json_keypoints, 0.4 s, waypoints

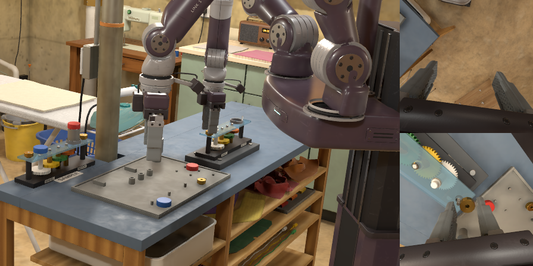R 214 -474 125, 1 1 -100, -27 96 1, 35. L 445 192 275, 0 0 -100, 0 100 0, 94. Base. Camera 551 1513 712, -15 -95 -29, -99 13 8
{"right": {"points": [213.4, -475.3, 245.4, 221.6, -500.9, 125.2, 206.8, -447.6, 125.6]}, "left": {"points": [444.8, 192.3, 395.2, 444.6, 249.4, 275.3, 444.6, 135.4, 275.2]}, "base": [0.0, 0.0, 0.000]}

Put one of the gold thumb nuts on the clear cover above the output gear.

{"right": {"points": [213.3, -474.2, 244.3, 232.8, -492.9, 124.2, 194.0, -453.6, 124.5]}, "left": {"points": [445.1, 192.2, 395.2, 444.7, 249.2, 275.2, 444.7, 135.2, 275.2]}}
